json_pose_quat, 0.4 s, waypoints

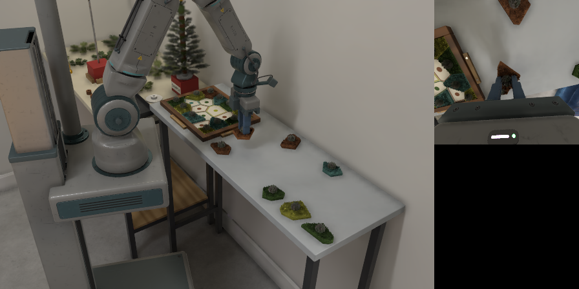R 437 99 861, 0 -1 -100, 18 -98 1, 21. Camera 96 -1091 1621, 17 81 -55, 98 -21 -1
{"arm": {"position": [0.437, 0.099, 0.861], "rotation": [0.003, 0.996, 0.088, 0.000], "gripper": 0.021}}

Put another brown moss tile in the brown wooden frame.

{"arm": {"position": [0.347, 0.240, 0.859], "rotation": [0.003, 0.980, 0.198, 0.000], "gripper": 0.017}}
